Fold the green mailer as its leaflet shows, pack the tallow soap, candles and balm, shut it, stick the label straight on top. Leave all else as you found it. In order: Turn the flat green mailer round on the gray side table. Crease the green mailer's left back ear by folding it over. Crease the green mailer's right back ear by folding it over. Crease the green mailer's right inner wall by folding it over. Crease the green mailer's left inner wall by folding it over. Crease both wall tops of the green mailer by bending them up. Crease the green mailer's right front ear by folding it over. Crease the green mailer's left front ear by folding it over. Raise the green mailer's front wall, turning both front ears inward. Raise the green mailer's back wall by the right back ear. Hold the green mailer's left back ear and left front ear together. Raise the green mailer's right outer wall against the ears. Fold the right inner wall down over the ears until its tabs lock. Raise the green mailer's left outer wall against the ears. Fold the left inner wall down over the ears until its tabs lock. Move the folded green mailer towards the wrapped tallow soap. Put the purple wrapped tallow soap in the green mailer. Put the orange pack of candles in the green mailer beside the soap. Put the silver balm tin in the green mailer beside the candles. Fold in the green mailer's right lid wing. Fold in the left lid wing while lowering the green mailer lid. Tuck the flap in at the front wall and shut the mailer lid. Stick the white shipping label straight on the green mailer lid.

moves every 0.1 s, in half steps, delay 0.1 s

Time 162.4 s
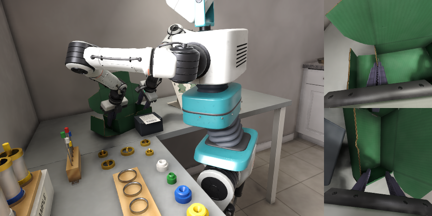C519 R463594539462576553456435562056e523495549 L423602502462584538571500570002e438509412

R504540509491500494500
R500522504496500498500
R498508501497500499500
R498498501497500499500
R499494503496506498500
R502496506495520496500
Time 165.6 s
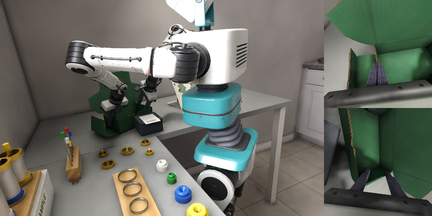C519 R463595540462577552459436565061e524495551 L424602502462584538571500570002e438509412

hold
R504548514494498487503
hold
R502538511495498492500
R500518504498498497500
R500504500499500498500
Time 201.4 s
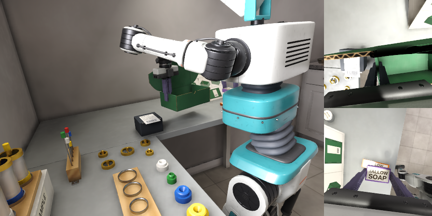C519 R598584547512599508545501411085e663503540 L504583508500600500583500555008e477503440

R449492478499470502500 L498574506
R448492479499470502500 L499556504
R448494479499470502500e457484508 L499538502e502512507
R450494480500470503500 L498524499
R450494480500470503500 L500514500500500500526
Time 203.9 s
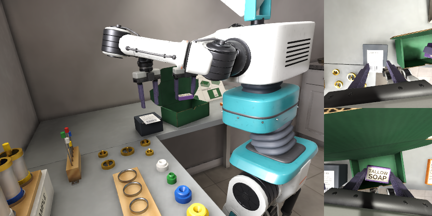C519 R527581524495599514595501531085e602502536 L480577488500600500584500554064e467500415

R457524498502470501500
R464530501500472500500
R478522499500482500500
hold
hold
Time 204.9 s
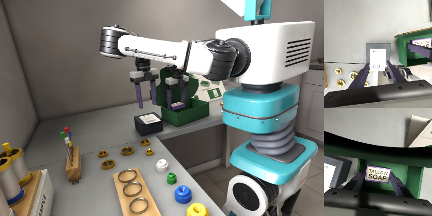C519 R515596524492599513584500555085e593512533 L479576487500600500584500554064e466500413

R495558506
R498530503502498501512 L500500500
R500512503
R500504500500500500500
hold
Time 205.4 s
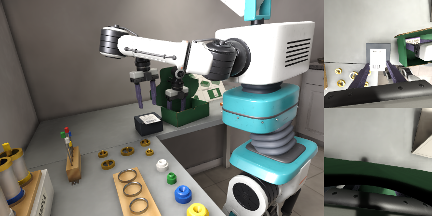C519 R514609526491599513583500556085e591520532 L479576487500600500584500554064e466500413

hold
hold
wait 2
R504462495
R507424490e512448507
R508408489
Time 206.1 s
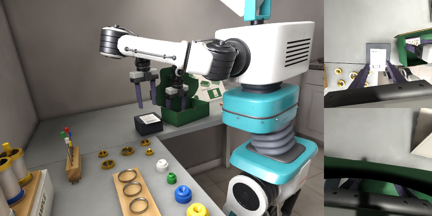C519 R515604526491599513583500555097e591518532 L479576487500600500584500554064e466500413

R512414491
R532428507498504503500
R561446522494506508480
R578466533494506508500
R587482537495508504500
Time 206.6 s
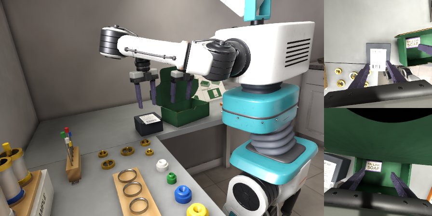C519 R527584529486598511585506552082e608504540 L479576487500600500584500554064e466500413

R590492536494508501500
R592498538493508500500
R593504536494508498500
R593506536494508498500e594500507
R593508536495508496500
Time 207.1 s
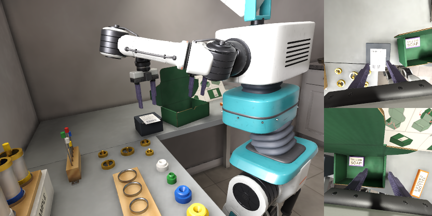C519 R549583538486599507588509546077e630505545 L479576487500600500584500554064e466500413

R592510533495506496500
R593514532495506496500
R594516534496508495500
R592520533496508495500
R591522532495508494500
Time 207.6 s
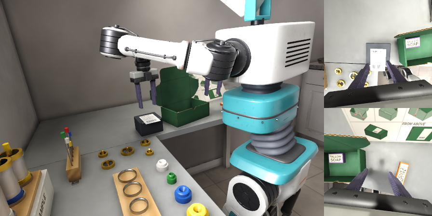C519 R575586547489599504592509539077e655508544 L479576487500600500584500554064e466500413

R591528532496508492500e561512478
R589536531497508490500
R578548525497508488500
R566558519497508488500
R538540513499506492500
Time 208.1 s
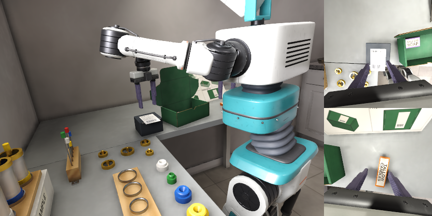C519 R598597555497600500595503532077e671513538 L479576487500600500584500554064e466500413

hold
hold
hold
hold
hold
R501532498500498500500
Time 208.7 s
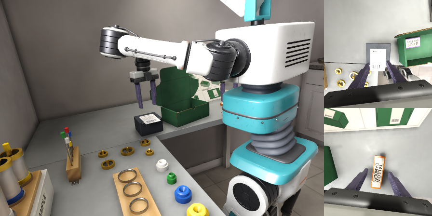C519 R601600556500600500595500530077e672514538 L479576487500600500584500554064e466500413

R501560498
R503552500
R500528500
R498512499
R500504500
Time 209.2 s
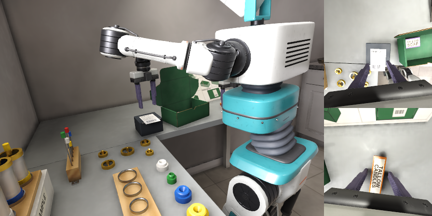C519 R602610556500600500595500531077e671517539 L479576487500600500584500554064e466500413

hold
R500500500500500500466
hold
hold
hold
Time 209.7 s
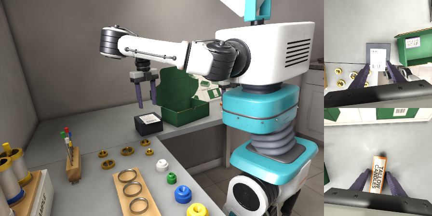C519 R602611556500600500595500531054e671517539 L479576487500600500584500554064e466500413

hold
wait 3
R500484500
R498466499500502500500
R486446489503516502500e505478496
R471434476504530505500
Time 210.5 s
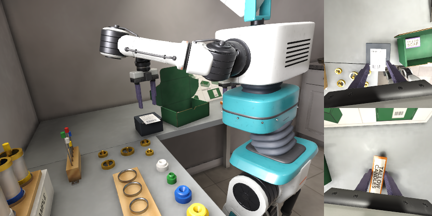C519 R602607556500600500595500531045e671516538 L479576487500600500584500554064e466500413

R457436464502536507500
R452444454501538506500
R445452450501538506500
R442458447501538506500
R439462445499538504500e447474518
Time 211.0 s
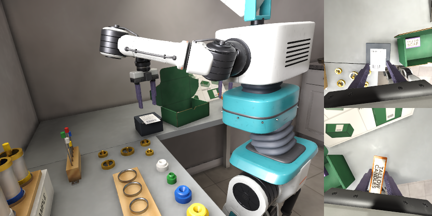C519 R590591546495600504600505499045e668511540 L479576487500600500584500554064e466500413

R437466444498538503500e437470518
R435470447498538503500e427470515
R430476451496538502500
R425480457496538502500
R421484462496538502500
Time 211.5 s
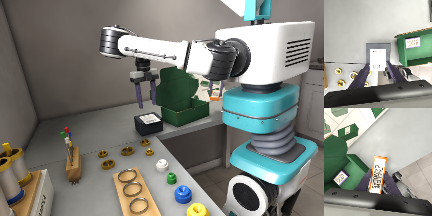C519 R572582531494600506593507463045e649503544 L479576487500600500584500554064e466500413

R419490468494540501500
R416496476494538501500
R416506483496538499500
R417516488494538498500e412504485
R424530496494536498500
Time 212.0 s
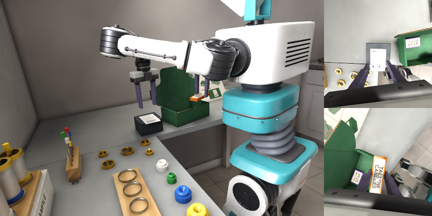C519 R550580523497600503573505432045e623501543 L479576487500600500584500554064e466500413

R437540501495534496500
R464530501497522498500
hold
hold
hold
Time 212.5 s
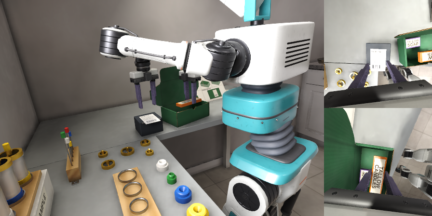C519 R536587522501600500555500416045e608505540 L479576487500600500584500554064e466500413

R499538502
R499578502
R500594500
R500586500
R500560500
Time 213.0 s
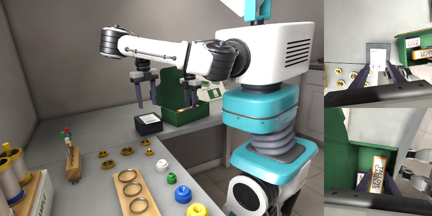C519 R536601522500600500555500417045e607512540 L479576487500600500584500554064e466500413

R500532500500500500509
R500512500
hold
hold
hold
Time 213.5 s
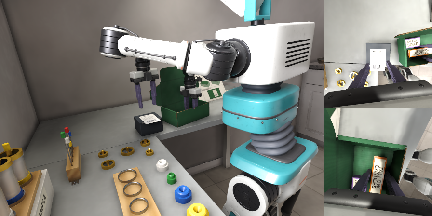C519 R536610522500600500555500417054e605517540 L479576487500600500584500554064e466500413

hold
R500462500
R500422500
R500406500e514444501
R504414501501500498500
R515436506508500486500
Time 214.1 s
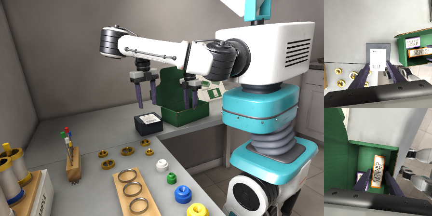C519 R537596522500600500555500417054e607510540 L479576487500600500584500554064e466500413

R532460514515500473500
R556472529518500469500
R579476541520500470500
R592482550517500473500
R596488556514498478530
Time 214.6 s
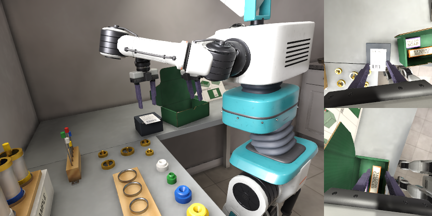C519 R548584528521597513555500417054e605500538 L479576487500600500584500554064e466500413

R595492560511492481500
R593496563512484484500e558482513
R590500564512476484500
R589502565512472484500
R586504568511470486500
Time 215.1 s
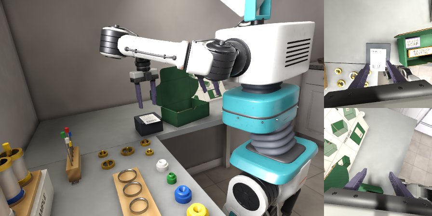C519 R574582545534590528564500423084e620496541 L479576487500600500584500554064e466500413

R585504570509470487500
R582506570508470486500
R579506571508470486500
R578508573508470486500e586522498
R577508574508472486500e597544497
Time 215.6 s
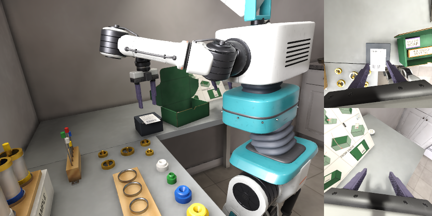C519 R599584567534581547585495447084e647498543 L479576487500600500584500554064e466500413

R576510576508472486500e597550490
R575510577507470488500e595550478
R571510579505472486500e589550474
R568508583507472488500e581548468
R564510585506470489500
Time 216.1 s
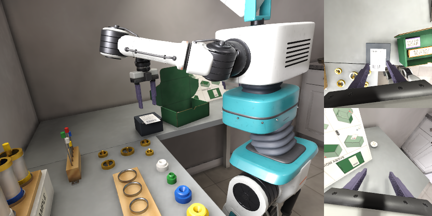C519 R620586588529575560595486471084e673512537 L479576487500600500584500554064e466500413

R560512587504470491500
R554514589503470492500
R547516592504470495500
R533518597500468500500
R517520595496466505500
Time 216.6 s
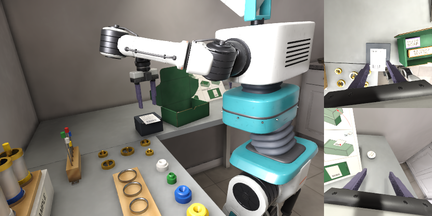C519 R634590610518572568598480496084e684516530 L479576487500600500584500554064e466500413

R494520585495468514500
R477520572491470518500
R465522554491472523500
R462522539492476524500
R473512523495486516500
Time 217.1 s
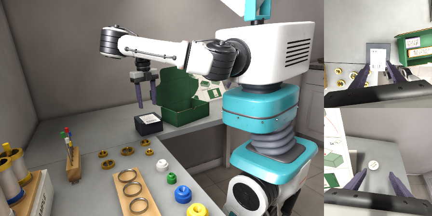C519 R633596631489576564596493525084e682517532 L479576487500600500584500554064e466500413

R488500509
hold
hold
hold
hold
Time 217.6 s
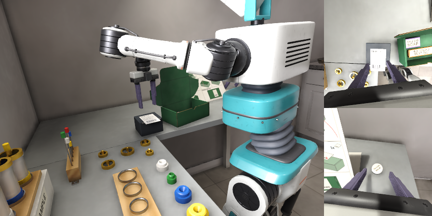C519 R630598634480577561595500531084e680517533 L479576487500600500584500554064e466500413

hold
R498502499
hold
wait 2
R494516515
R490534530
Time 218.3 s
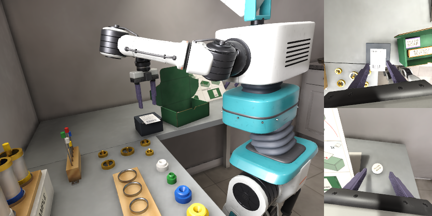C519 R629598634480577561595500531084e680517533 L479576487500600500584500554064e466500413

R490542537
R491540536
R492528524
R497518515
R498508509
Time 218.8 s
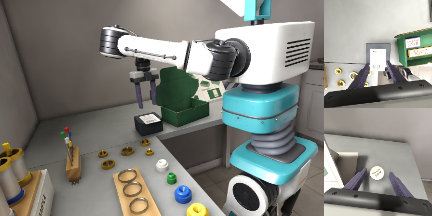C519 R626608642480577561595500532084e668522540 L479576487500600500584500554064e466500413

hold
hold
R500500500500500500468
hold
hold
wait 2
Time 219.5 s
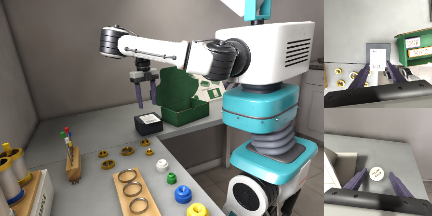C519 R626609643480577561595500531076e667523540 L479576487500600500584500554064e466500413

hold
hold
hold
R504484498
R508468493501500498500
R519456474502504487500
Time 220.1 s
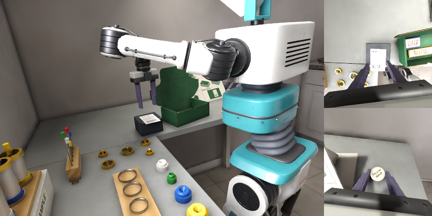C519 R627606643480577561595500531054e668522540 L479576487500600500584500554064e466500413

R528452456505508476500
R522446437507510473500
R511444421507510473500e554496468
R488446414507508478500e540500472
R470452413506508482500
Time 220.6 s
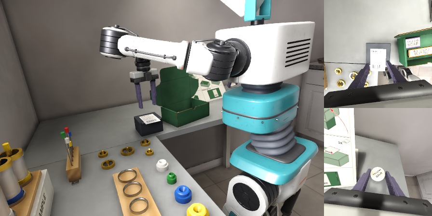C519 R631592627501575566595478524054e680516533 L479576487500600500584500554064e466500413

R453456416503506485500
R443464416501502488500
R435468420500500490500
R428472422500500493500
R423478423499500494500e445476531
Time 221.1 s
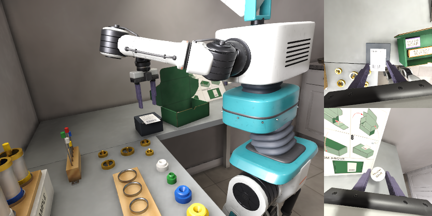C519 R615581602511572569592466520054e677513535 L479576487500600500584500554064e466500413

R421482425498498496500e437472531
R422482427
R421484429498498499500
R419488428497498500500
R419490425496496502500
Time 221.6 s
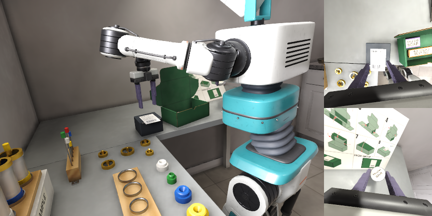C519 R595576584512572569591465521054e662508541 L479576487500600500584500554064e466500413

R419494425496496502500e412474515
R420496426498496503500e408474510
R420498426496496505500
R421502422495496506500
R422504420497494508500
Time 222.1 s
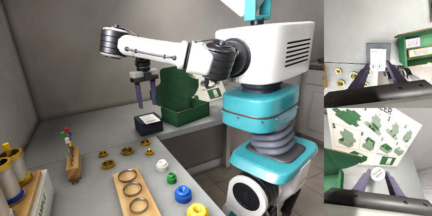C519 R573575563507574567591468525054e638503545 L479576487500600500584500554064e466500413

R425508420497494510500
R427512417494492511500
R431516415494492511500
R432522413495492516500
R438530412495490521500
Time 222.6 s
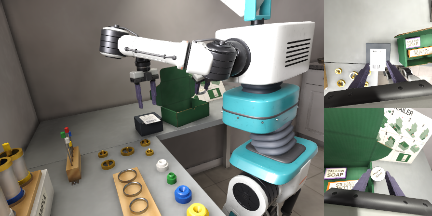C519 R551579537494576564592480533054e611506541 L479576487500600500584500554064e466500413

R447538424492488524500
R455544442491486528500
R474534468493490522500
R492514487
R500502497
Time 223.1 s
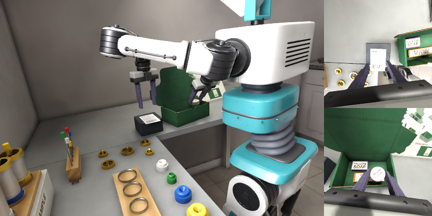C519 R542587524474577559591499541054e605513540 L479576487500600500584500554064e466500413

hold
hold
R499500502499500502500
R497506508
R491528523
R483548537
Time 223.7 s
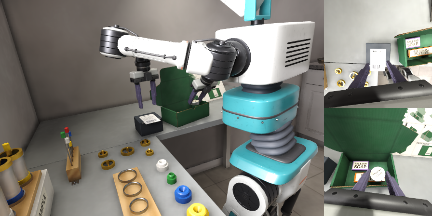C519 R541588525473577558591500541054e606514540 L479576487500600500584500554064e466500413

R481556543
R481558543
R481558543
R482550539
R488534526
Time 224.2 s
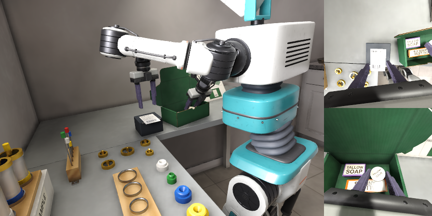C519 R536603536474577558591500541054e607521541 L479576487500600500584500554064e466500413

R495518514500498500511
R496508505
R499502502
hold
hold
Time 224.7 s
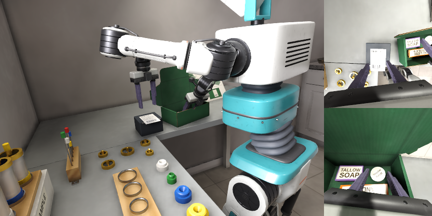C519 R534608540473577558591500542066e608524541 L479576487500600500584500554064e466500413

hold
hold
R512464474 L497484500502488491500
R524430448 L496468502504474481500
R529418437 L496458505505468479500
R527416440 L498458513504468481500
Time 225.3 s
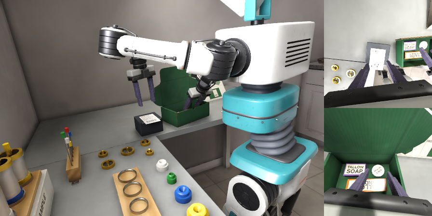C519 R538598532473577558591500542066e608520541 L478572487509600503576492564064e466500411

R516404465 L501460523504468481500
R507400488499508504500 L503462527504468481500
R501436498488536526500 L504462528501468481500
R500478500476566549500 L506464529501470481500
R500500503472580559500 L507466535501470481500
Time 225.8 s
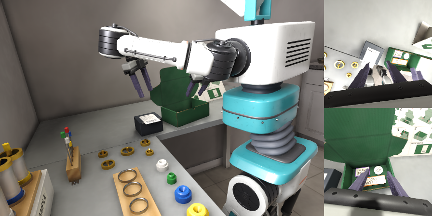C519 R541577526473577558596522516066e609512541 L479560494526596512548477585064e466499411

R499502502472584561500e500524503 L508468536500468480500e505492516
R500500500473584564500e498512499 L510470537498468479500
R500498500473582564500e502506501 L510472540498470479500e507498520
R500500500471582563500e500498500 L514476542498470479500
R500500500471582563500e497492498 L515480543498470479500
